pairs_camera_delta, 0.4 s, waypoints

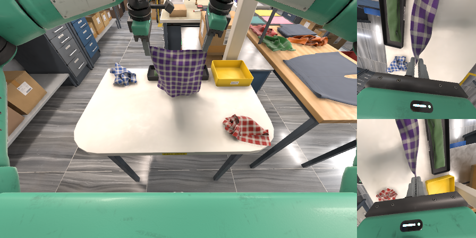R 104 -279 506, -14 44 89, 2 -89 45, 2. L -123 -272 522, -4 44 90, 0 90 -44, 10. Base. Head 0 52. Camera 488, 0 -61 -79

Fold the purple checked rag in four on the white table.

R: position x=+0 y=+46 z=+7 rotation rx=+1.0 ry=+0.3 rz=+0.4 grip=-2 | L: position x=+1 y=+44 z=+7 rotation rx=+1.0 ry=+0.0 rz=+0.0 grip=-4
